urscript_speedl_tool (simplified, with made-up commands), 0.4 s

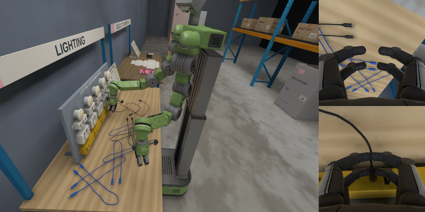R -347 798 1102, -14 99 0, -4 0 -100, 0, tips 18 -8 131, 18 5 130, -18 12 130, -18 -11 130. L -32 720 545, 0 100 0, 33 0 -95, 22, tips 18 19 130, 18 -19 131, -18 -19 131, -18 19 131. Base. Camera 1636, 5 54 84, 100 -10 0

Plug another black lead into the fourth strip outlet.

right: speedl(in_tool([0.000, -0.001, 0.000, 0.00, 0.00, 0.00]), a=5)
right: rq_move(203)
right: set_thumb([0.000, -0.040, 0.011])
right: set_index([0.000, 0.051, 0.017])
right: set_middle([0.000, 0.044, 0.017])
right: set_ring([0.000, -0.044, 0.016])
left: speedl(in_tool([-0.034, -0.125, 0.021, -0.05, 0.01, -1.24]), a=5)
left: rq_move(210)
left: set_thumb([0.000, 0.000, 0.000])
left: set_index([0.000, 0.000, 0.000])
left: set_middle([0.000, 0.000, 0.000])
left: set_ring([0.000, 0.000, 0.000])
set_base([0.000, 0.000, 0.000])
